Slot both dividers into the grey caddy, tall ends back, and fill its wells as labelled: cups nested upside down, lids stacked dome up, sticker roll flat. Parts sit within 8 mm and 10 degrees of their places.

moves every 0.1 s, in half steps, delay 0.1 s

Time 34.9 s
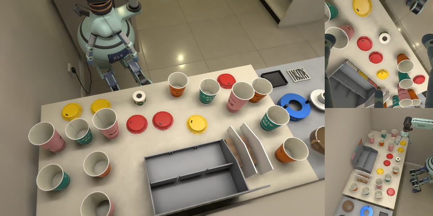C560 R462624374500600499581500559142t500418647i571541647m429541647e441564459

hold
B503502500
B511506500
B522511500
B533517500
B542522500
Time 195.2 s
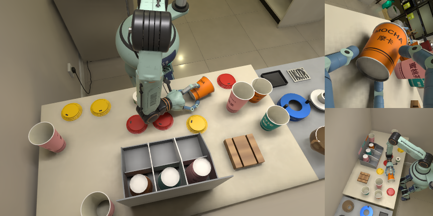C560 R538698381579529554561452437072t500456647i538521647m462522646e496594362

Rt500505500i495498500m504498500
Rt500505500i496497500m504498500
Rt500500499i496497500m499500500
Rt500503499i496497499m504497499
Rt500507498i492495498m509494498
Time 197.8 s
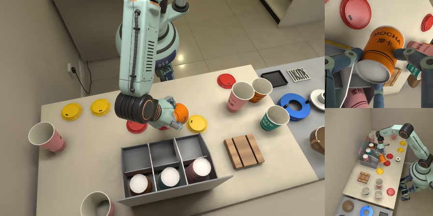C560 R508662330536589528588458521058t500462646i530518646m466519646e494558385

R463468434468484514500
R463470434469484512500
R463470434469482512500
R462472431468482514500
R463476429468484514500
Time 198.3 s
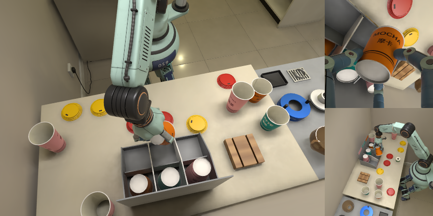C560 R497654311522597506586478546058t500462646i530518646m466519646e493557386

R463482429468484514500
R464488427470484515500
R465496426470484515500
R469504428471484513500
R475508441477486512500
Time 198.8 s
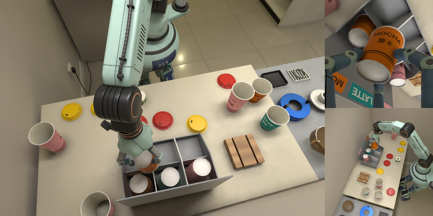C560 R486650291510598481579504561058t500462646i530518646m466519646e491560383

R481510458483490509500
R490506478490496506500
Ri498498500
hold
hold
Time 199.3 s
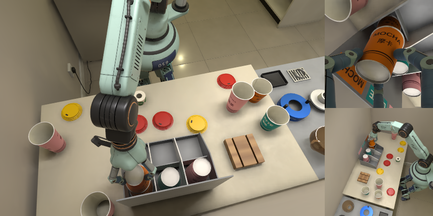C560 R483651283506596471575515565058t500462646i531518646m467518646e491561382

R502510492495500501500
R506520485492500502500
R506532490
R502544497
R500558500
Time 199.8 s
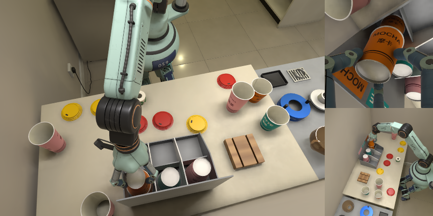C560 R483657281505595468575518564058t500462646i531518646m467518646e491564380

R499566502
R500566500
R500560500
R500550500
R500536500t500504499i498499499m504497499
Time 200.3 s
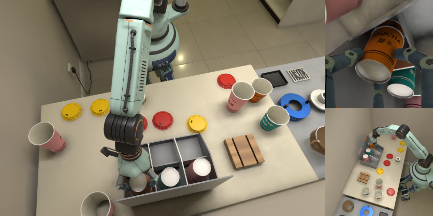C560 R483673281505595468575518564058t500462646i531517646m467519646e491570375

R500520500t500501500i499500500m501499500
Rt500499500i501501500m499500500
Rt500497500i503502500m498500500
Rt500496500i505503500m497501500
Ri504502500
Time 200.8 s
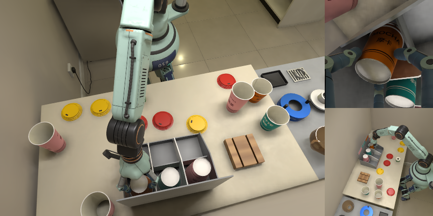C560 R483677281505595468575518564063t500459647i532519646m464520646e491571374

Ri504502500m499501500
hold
hold
Ri501501500
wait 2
R499476502
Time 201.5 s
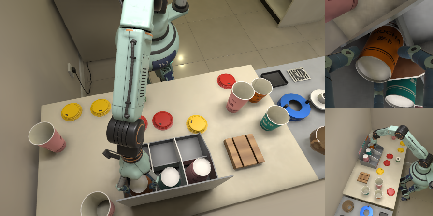C560 R483677281505595468575518564070t500457647i537521646m463521646e491571374

R498454503499502502500t500506500i495497500m505497500
R489452507496510502500t500512500i490494500m510494500
R477462512492516505500t500512500i490494500m510494500
R459474518487524506500t500512500i490494500m510494500
R447484527484530507500t500505500i491495500m510495500
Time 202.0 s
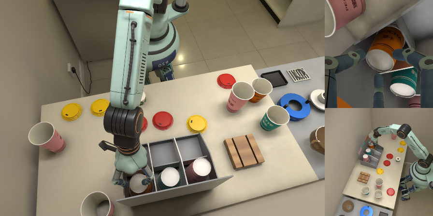C560 R478666283498593462581524554045t500470647i527515646m473515646e491563380

R439490531481532508500t500505500i496498500m504498500
R433494534481530505500t500504500i496498500m504498500
R429498537480530502500t500504499i497498499m504498499
R425498539479530499500t500509496i489494495m512493495
R423498540479530497500t500503499i497498499m503498499
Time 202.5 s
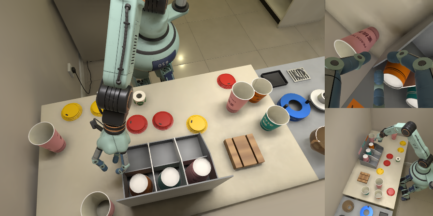C560 R459664292483584449591533523026t500478645i518511645m482510645e488555388

R423500540477530496500t500506499i494496498m506496498
R421500543475530495500t500496502i505502503m495503503
R421500543477528496500
R417500546476528493500
R417500546476528493500
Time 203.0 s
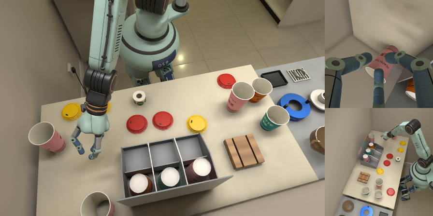C560 R436664305471571436595528488028t500477646i520511646m481511647e481552393

R415500549475526492500
R412500550475524492500i500501500
R412498550473522491500
R417498549474520489500
R433498542480516490500
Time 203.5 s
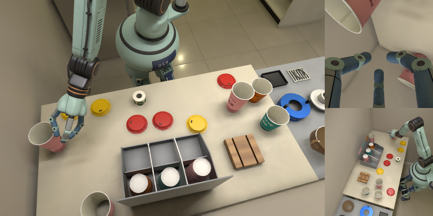C560 R413663318463558428592513463029t500477646i520512646m481511647e469552396

R452498530485510494500
R475498515
R491500504498502499500
hold
hold
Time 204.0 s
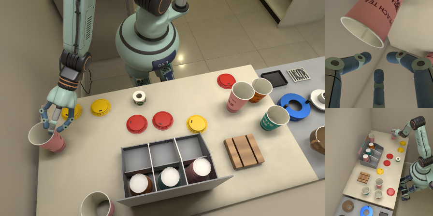C560 R408663321462556426591509460029t500477646i520512646m481511647e465553397

R492522490
R485544482t500504500i496498500m505497500
R484550476
R489544479t500504500i496497500m505497500
R494526490t500504500i496497500m505497500
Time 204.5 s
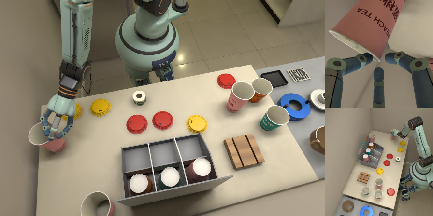C560 R405672317462556426591509460021t500481646i516510646m485509647e460561390

Rt500504500i496497500m505497500
R500500500t500504500i496498500m505497500
Rt500504500i496498500m505497499
Rt500504500i496498500m505497499
Rt500504500i496497500m505497500
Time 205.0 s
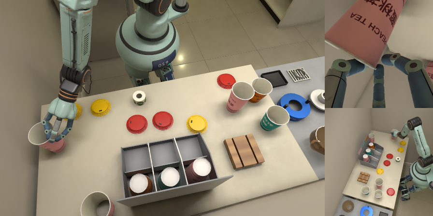C560 R404674317462556426591509460006t500488646i510506647m493504647e460562389

Rt500505500i495497500
Rt500499500i495497500m503498500
Ri495497500
Rt500504498i495498497m506496496
Rt500509496i491496493m511494493
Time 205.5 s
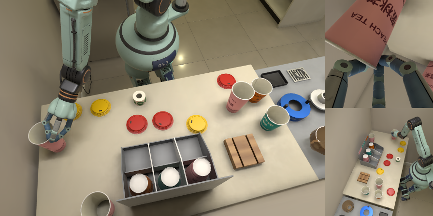C560 R404674317462556426591509460001t500489646i507503647m494503647e460562389

Rt500512495i488494491m514492491
R500496500
R505478503503502499500
R515460506507502497500
R537462513514506492500
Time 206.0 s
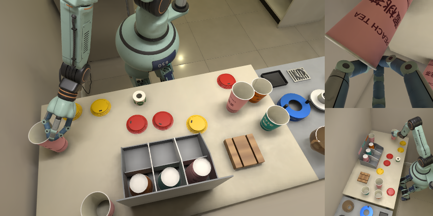C560 R406669317461557428591509459000t500491646i506503646m495503647e463558392

R558472520522508487500t500508496i490494494m512493493
R576480529528508484500t500507496i491495494m511494493
R584484534531508483500t500508496i490494494
R591486538534508483500t500509495i488494492m513493491
R593488539534508483500
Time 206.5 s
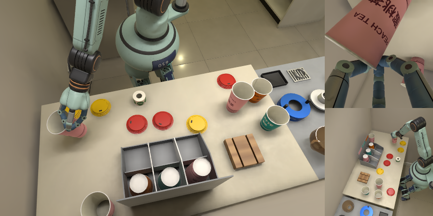C560 R426664326466578447589508454000t500490646i507503646m495503647e479546402

R596490541534508483500
R599492541534508483500
R599494541534508483500
R601496542532508482500
R598498542530508481500
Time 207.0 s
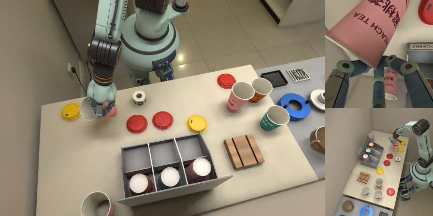C560 R452662337477594474586508450000t500491646i507503646m496503646e490541410

R595500543531508479500i488494493
R594508542532508477500
R595514540530508476500
R594524542529508475500
R589532542526508476500
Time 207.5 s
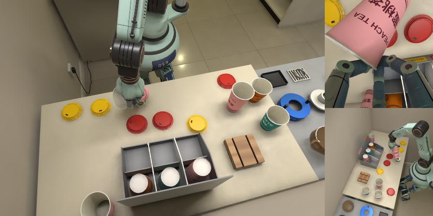C560 R479665349495600502583505445000t500491646i507503646m496503646e495541409

R586542540526508476500
R586548540526508476500
R584550539526508476500
R581552539525508478500
R580556538525510478500
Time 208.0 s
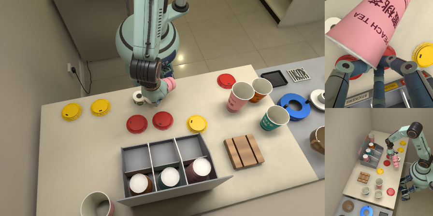C560 R502677361516596524580502440000t500491646i507503646m496503646e498548398

R574558535525510478500
R555556526520506482500
R536552517513504487500
R520548510507504492500
R509540505t500507497i491495495m510494494
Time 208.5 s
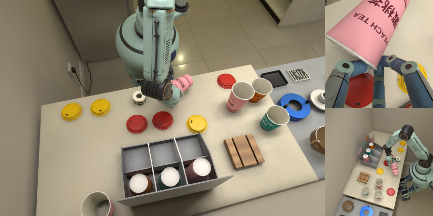C560 R516692367530588537577501436000t500491646i507503646m496503646e501559385

R503524502t500502499i497498498m503498498
Rt500499500i501501500m499501500
Rt500497500i503502500m497502500
Rt500495500i504502500m496502500
Rt500488500i509505500m488506500
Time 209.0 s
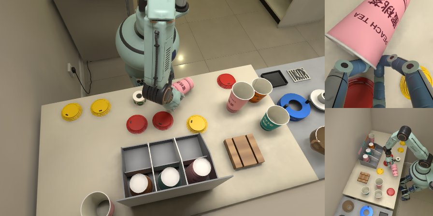C560 R516694368530588537576501436005t500487646i509505646m493505647e501561383

Rt500491500i509505500m489506500
Rt500496500
hold
hold
hold
hold
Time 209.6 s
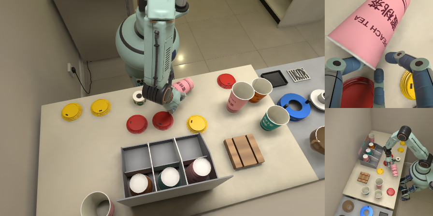C560 R516694368530588537576501436025t500479647i518510646m482510647e501561383

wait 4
R484490484
R470482468501498503500t500494500i505503500m495503500
R475476468498490508500t500482500i515509500m484509500
R487474478496482514500t500473500i523514500m476514500
R501470487495476520500m481511500
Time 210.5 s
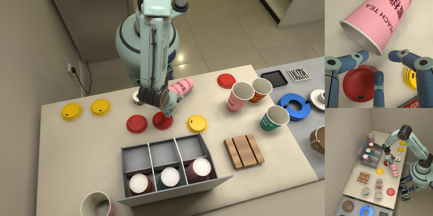C560 R511689362520590538582506443066t500458647i535520647m465520647e500559384

R508470491495472525500
R512472500495470527500
R515472506494470526500
R520476514494472526500
R525480520495472527500
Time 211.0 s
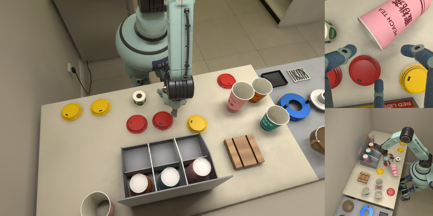C560 R514682362491593535590523463081t500451647i542524646m458524647e510554392

R529486526496470526500
R530488532495470525500
R530492536494472526500
R530494539494472526500
R532496540495470525500
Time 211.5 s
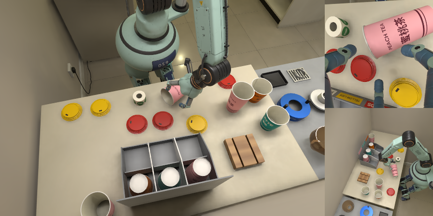C560 R521679371460589523589544486081t500451647i542524646m458524647e522552400

R534496541495470525500
R532498545494472526500
R530500544492472525500
R528502542493472524500
R527504544491470523500
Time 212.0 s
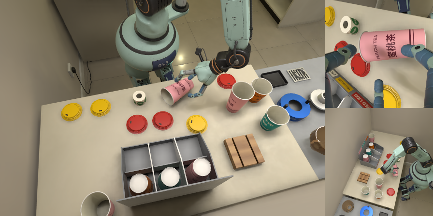C560 R529678382436577503577563505081t500451647i542524646m458524647e536554408

R527508544490470524500
R525510543490472524500
R521512538491472523500
R520516537490470524500
R516520535488472523500
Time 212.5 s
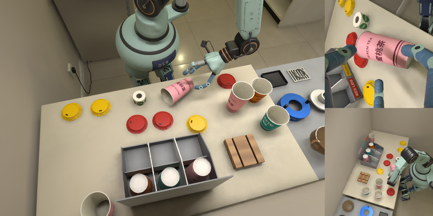C560 R536681393423558474555581518081t500451647i542524646m458524647e552562417

R514524532488472521500
R511528528489470522500
R508530526488470523500
R505530524488472521500
R502530520488474521500
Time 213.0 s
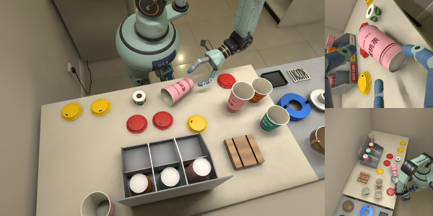C560 R539688399423539450534592521081t500451647i542524646m458524647e569578428

R498526515490478517500
R498520511493484512500
R499510506497492505500
hold
hold
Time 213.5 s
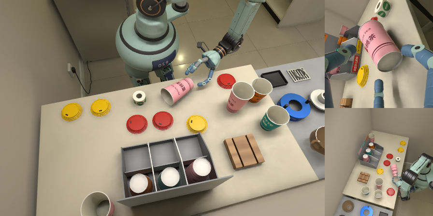C560 R538692402427529439522596519081t500451647i542524646m458524647e576587434

R490520489
R478540478t500505500i496497500m504498500
R473536472
R471520474t500505500i496498500m504497500
R480510483t500505500i496498500m504497500
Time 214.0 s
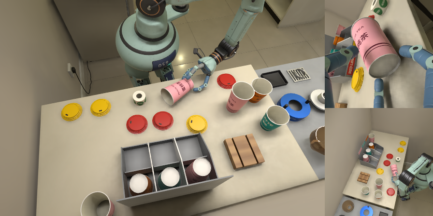C560 R533698396426529439522596519073t500456647i539522646m461522647e577593428

R492502493500498500500t500505500i496498500m504497500
Rt500505500i496498500m505498500
Rt500505500i496498500m505498500
Rt500505500i496498500m505498500
Rt500505500i501500500m500500499
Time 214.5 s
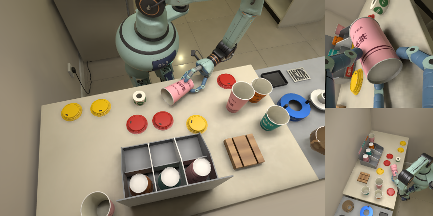C560 R532699395427529438522596519062t500463647i535520647m466520647e577594427

Rt500503499i496498499m504497499
Rt500505498i491495498m509494497
R500496500t500508498i487493497m513493497
R501476498t500507498i490494497m511494497
R502452492504502498500t500506499i491496498m509496498
R507436472512504491500i492497498
R513428447521508485500t500504499
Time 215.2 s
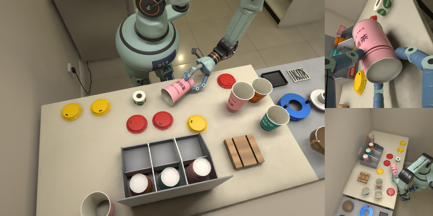C560 R533692394427532440524595521057t500465646i533519646m468518646e571582425

R516430430523508481500
R517432421524508479500i493497499m507497499
R516434419525506478500
R517436417525506478500
R513438417523504477500
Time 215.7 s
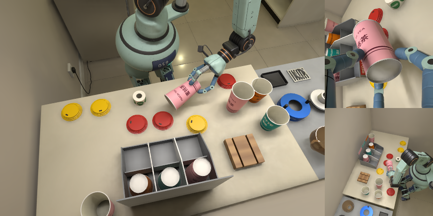C560 R537673374432558455544581539057t500465646i533519646m468518646e544556415

R512436414522504476500t500503499
R509436415520502475500
R507438414521500473500m506498498
R505438414519500472500
R503438413519500472500
